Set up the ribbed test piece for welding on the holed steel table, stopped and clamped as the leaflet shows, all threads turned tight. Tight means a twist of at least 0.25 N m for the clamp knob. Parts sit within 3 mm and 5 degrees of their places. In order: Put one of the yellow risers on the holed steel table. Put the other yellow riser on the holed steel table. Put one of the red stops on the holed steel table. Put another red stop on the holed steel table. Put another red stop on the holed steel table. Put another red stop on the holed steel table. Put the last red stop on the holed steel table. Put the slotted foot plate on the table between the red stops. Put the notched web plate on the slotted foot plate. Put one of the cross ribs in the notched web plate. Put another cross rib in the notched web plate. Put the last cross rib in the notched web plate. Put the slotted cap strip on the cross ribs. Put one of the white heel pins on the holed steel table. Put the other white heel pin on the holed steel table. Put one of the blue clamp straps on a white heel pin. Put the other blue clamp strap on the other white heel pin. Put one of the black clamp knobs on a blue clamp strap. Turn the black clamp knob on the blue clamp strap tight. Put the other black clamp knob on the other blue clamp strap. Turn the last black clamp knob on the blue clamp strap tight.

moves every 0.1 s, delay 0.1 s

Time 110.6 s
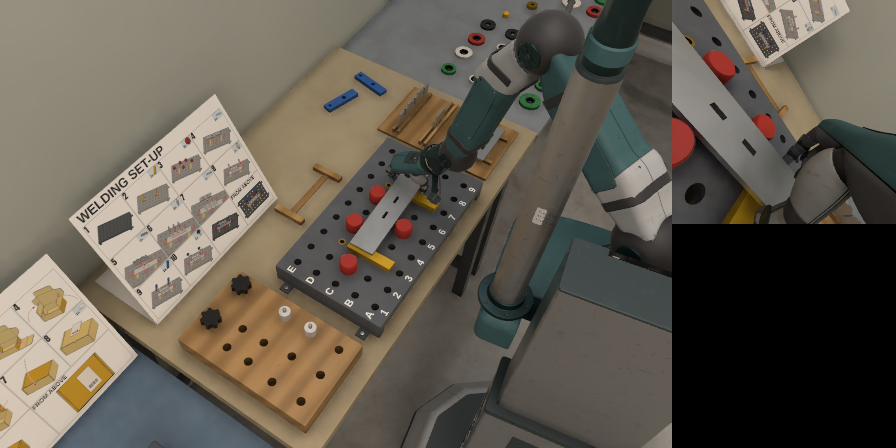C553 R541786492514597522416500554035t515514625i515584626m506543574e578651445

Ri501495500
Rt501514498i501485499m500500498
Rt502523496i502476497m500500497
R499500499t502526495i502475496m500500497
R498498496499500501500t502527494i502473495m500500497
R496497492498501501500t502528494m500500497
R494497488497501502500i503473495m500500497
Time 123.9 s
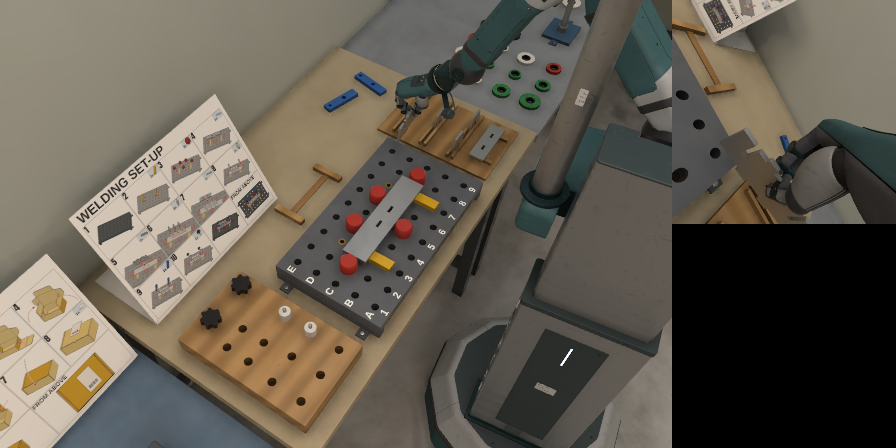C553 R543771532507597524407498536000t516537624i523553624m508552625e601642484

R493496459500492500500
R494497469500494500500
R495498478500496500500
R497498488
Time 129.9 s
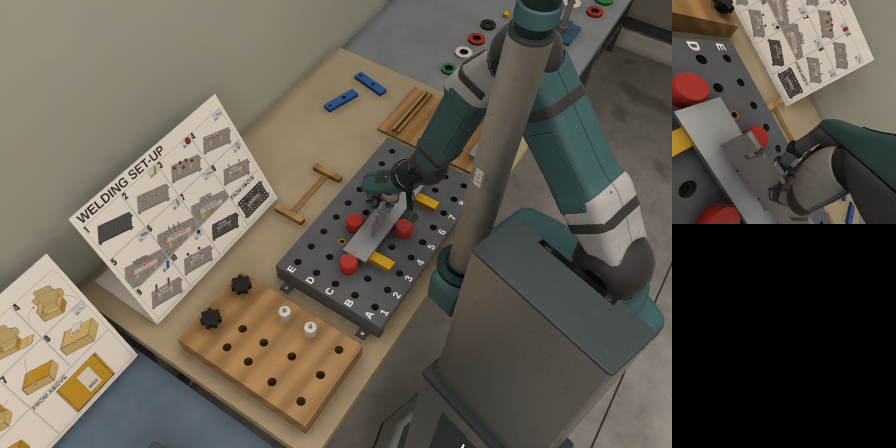C553 R525777470519596520411509544000t511537624i524553625m503552625e564641427

R503505502499500499500
R500499500500500500500
R500499499500500500500
hold
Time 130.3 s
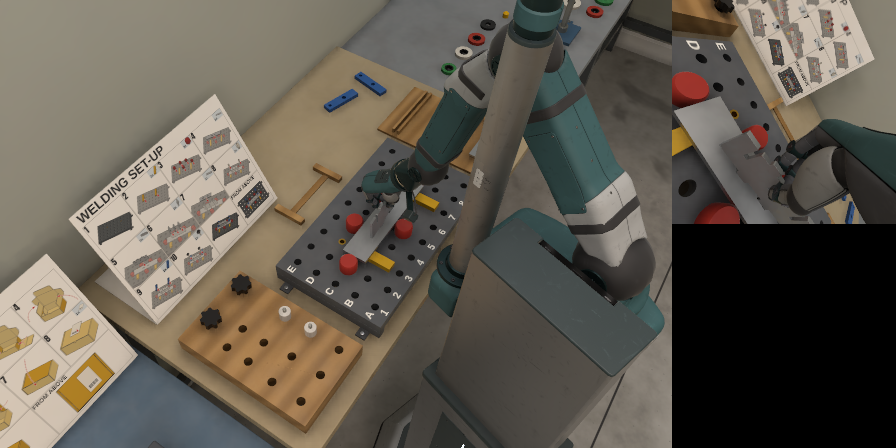C553 R525777470519596520411509544000t512537624i524553625m505552624e564641427

Rt503520492i497493497m500487493
hold
hold
R499497499m496490495
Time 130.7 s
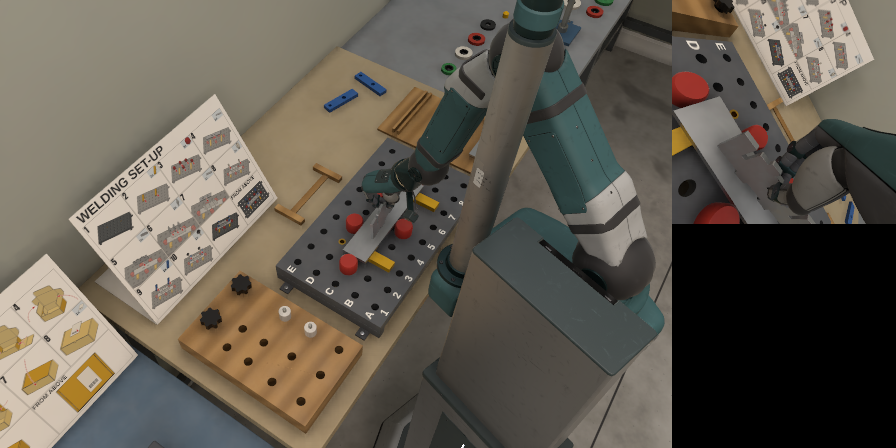C553 R526777471520596520411509544000t513537624i523552625m509552625e564641427

R498495499
R498495499500500500500t503521492m497489494
R499496500m499487493
R500497500
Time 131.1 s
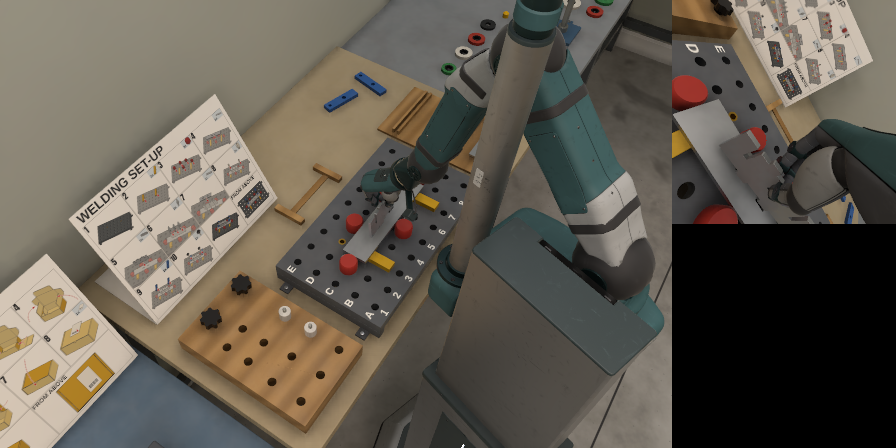C553 R525776470520596520411509544000t513538624i523553625m506552625e564640426

hold
hold
hold
R501499499500501501500
R503499499502503504500
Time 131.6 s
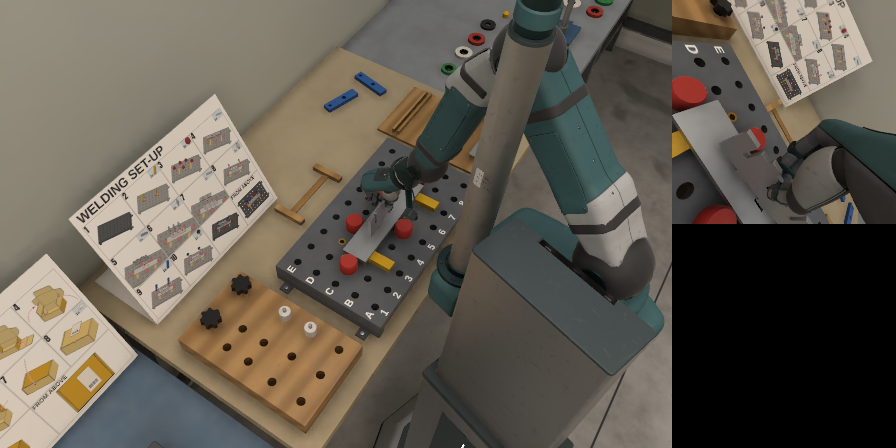C553 R525776470519596520411509544000t514537624i523553625m508552625e564640426

R504499499503505507500
R505499499503506508500
R504500500503505506500
R502502500t504521491i499494497m497487492
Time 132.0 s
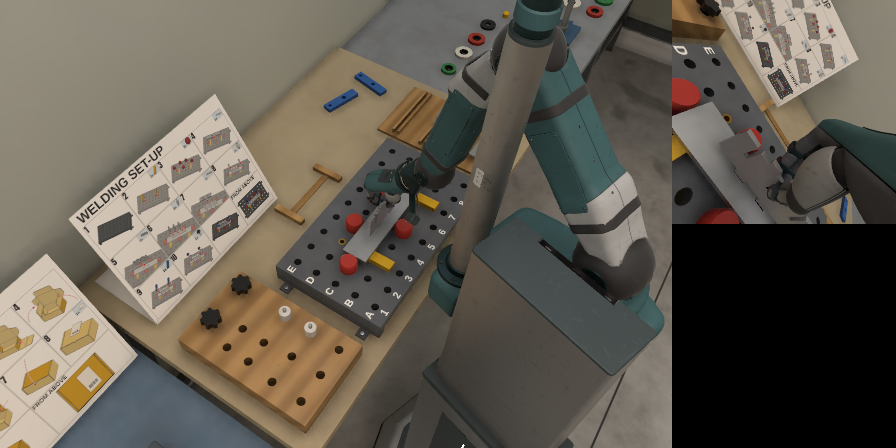C553 R526776470512597522414499551000t514537624i523553625m508552625e565640427

R500504500
R500505500500500500500
R500505500
R500498500
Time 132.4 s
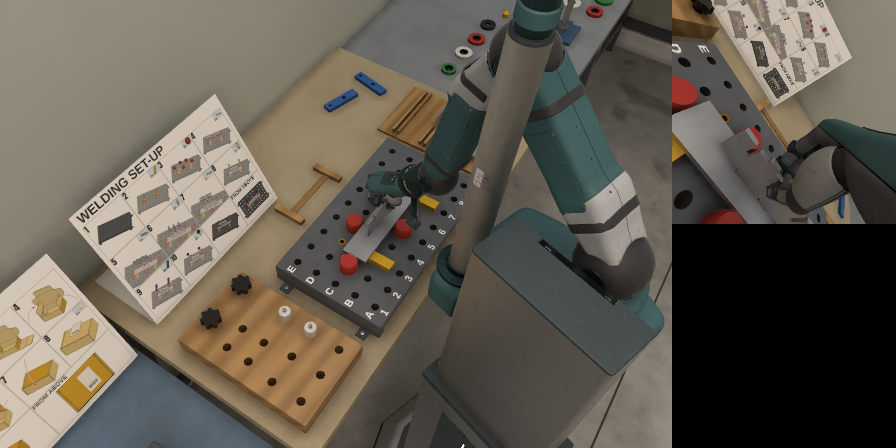C553 R526777470511597523414497551000t515538624i523553624m508551624e564642428

hold
R500499500
hold
hold
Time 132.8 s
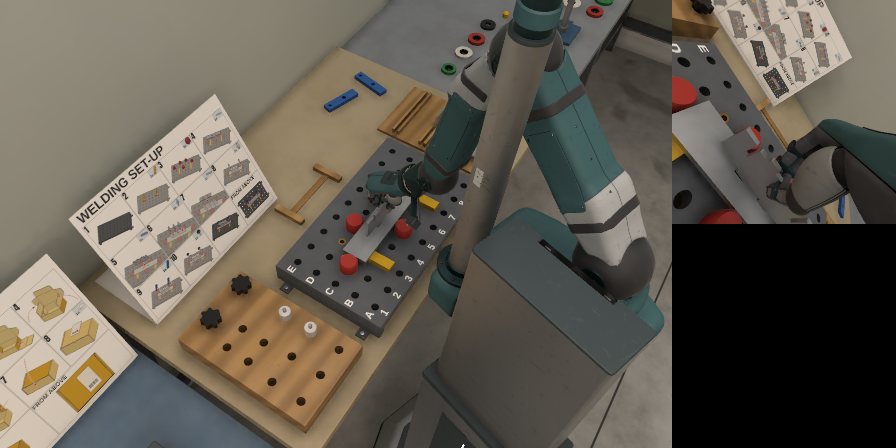C553 R526777470511597523414498551000t515538624i523553624m508551624e564641428

hold
hold
R500502500
R500504500501500501500
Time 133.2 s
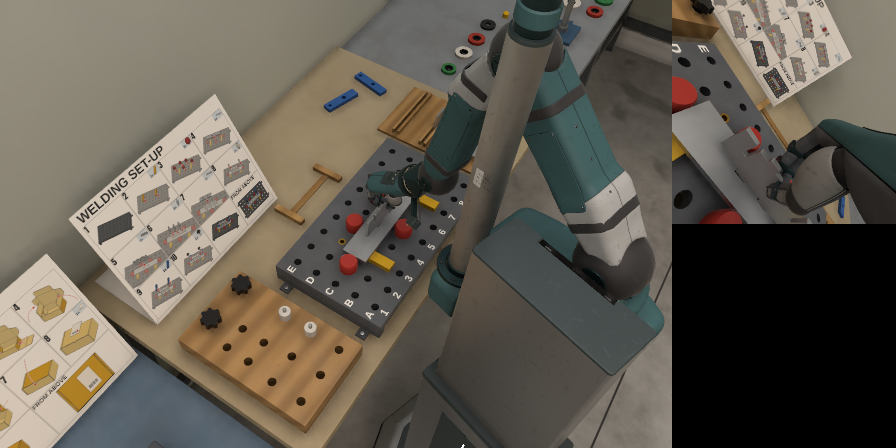C553 R526777470511597523414498551000t515538624i523553624m508551624e564641428

R500506500
R501499499499500499500t504521492i499494498m496486492
R501498499499500499500
hold
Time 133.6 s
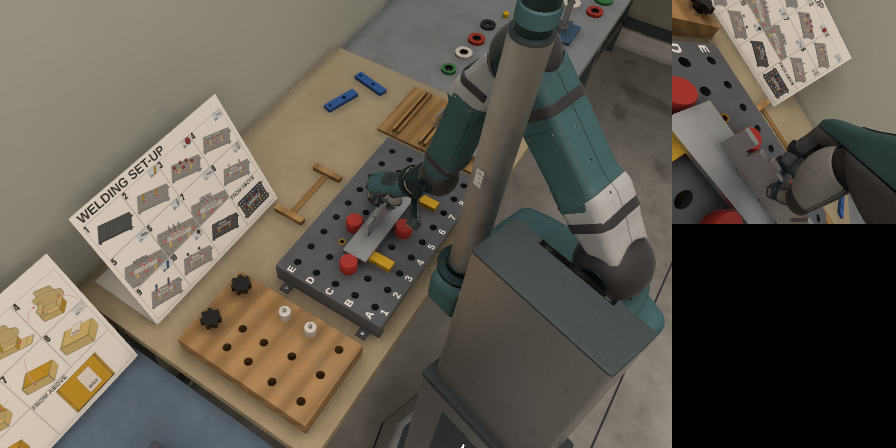C553 R526777470511597523414498551000t515538624i524554625m508551624e564642428

hold
R500500500
hold
R500499500
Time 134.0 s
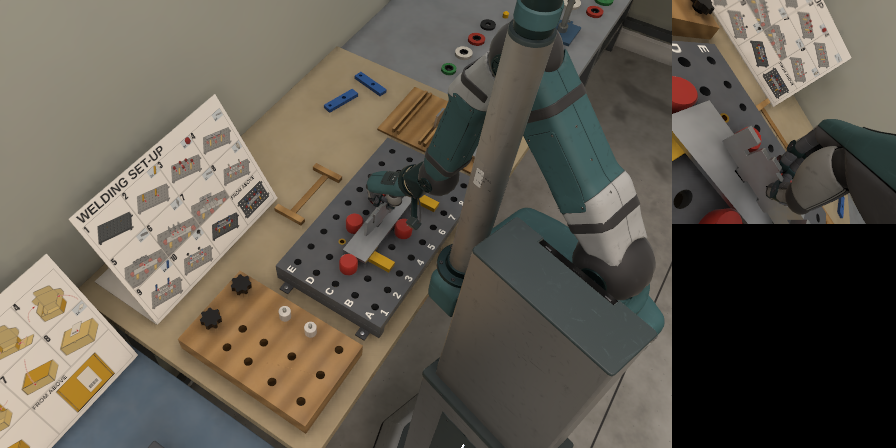C553 R526777470511597523414497551000t516538624i524554625m508551624e564641428

R500496499
R500495499500501501500
hold
hold
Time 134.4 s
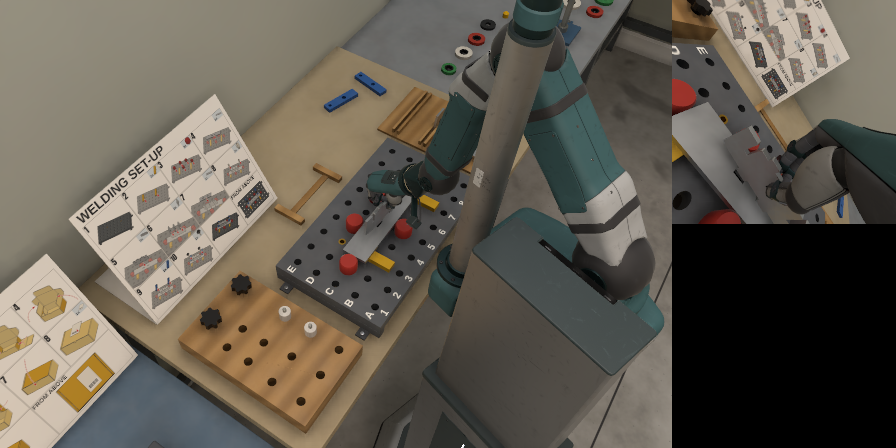C553 R526776470510597523415497552000t516538624i524554625m508551624e564641427

hold
R500498500500499499500
R499498501500496496500
R498498501500494495500
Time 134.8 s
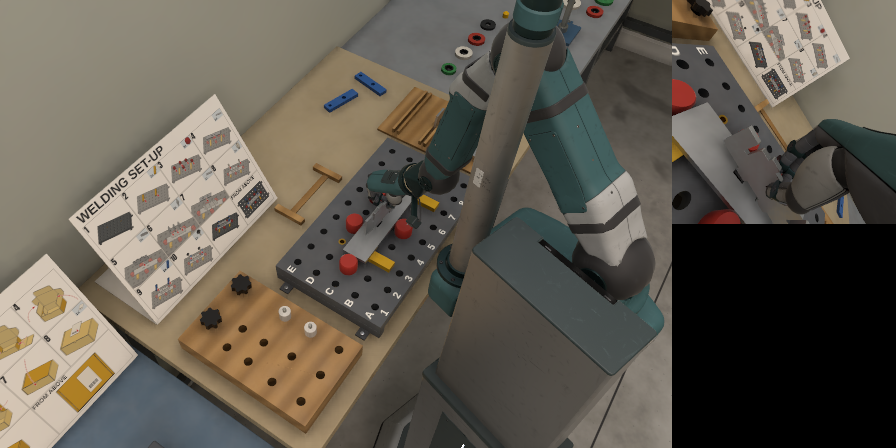C553 R526776470511597523414498551000t516538624i524554625m508551624e564641427

R497498501500494494500
R498499500500495495500
R500502500
R501504500
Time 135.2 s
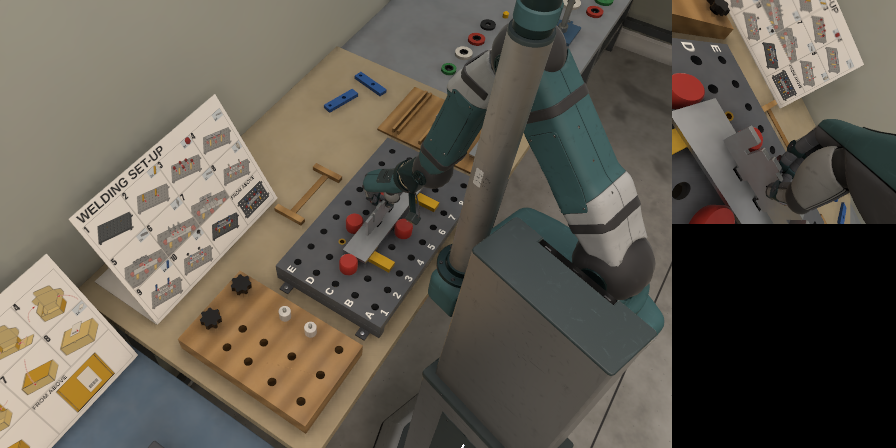C553 R526776471516596524410504544000t516538624i524554625m508551624e564640426

R501505500
R501504500
R502504500
hold
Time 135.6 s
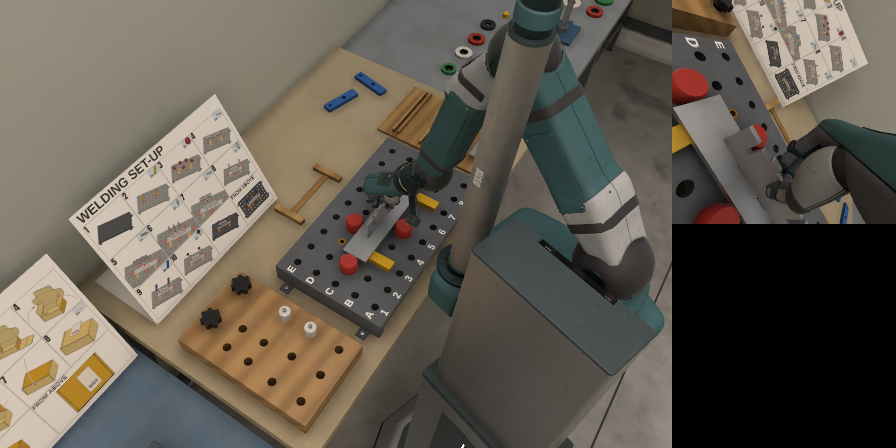C553 R526778471516596524410504544000t516538624i524554625m508551625e563642427

hold
Ri499494498m497485491
hold
hold
